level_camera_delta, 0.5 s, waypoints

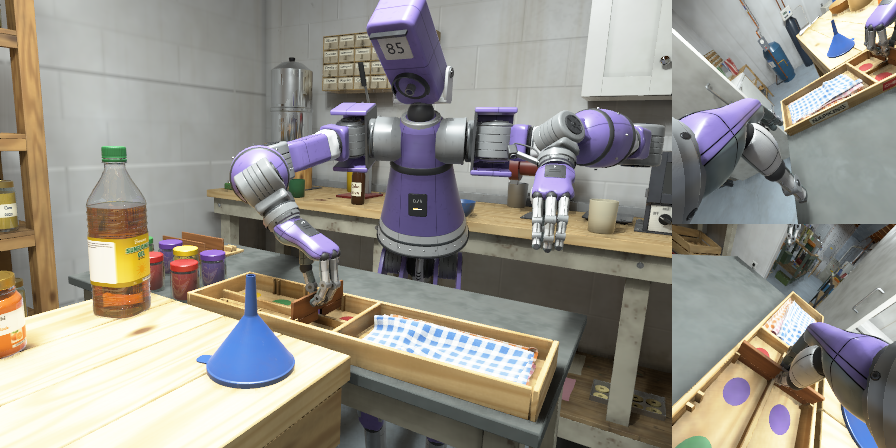R -22 274 791, 5 100 -2, 88 -5 -46, 0, tips 15 39 125, 20 54 126, 4 54 125, -13 52 122. L 365 171 823, -3 100 -8, 39 9 92, 96, tips 15 12 123, 21 -106 124, 4 -106 125, -12 -107 121. Base. Camera 333, 0 18 98, 100 -3 0

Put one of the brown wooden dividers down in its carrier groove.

R500512500500500500501t502523491i499483493m500497498r500497499 Lt500500500i500500500m500500500r500500500 B500500500
